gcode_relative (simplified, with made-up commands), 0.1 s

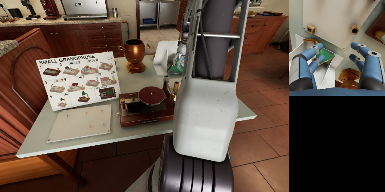R 697 -532 187, 10 -21 -97, 7 98 -20, 72, tips 19 -44 147, 18 44 147, -18 44 146, -18 -44 147. Base. Head -41 42. Camera 298 136 569, 56 -48 -67, -65 -76 0

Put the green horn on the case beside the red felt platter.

G91 G1 X10.8 Y-18.5 Z-6.2 A-1.4 B0.1 C2.4 S72.1
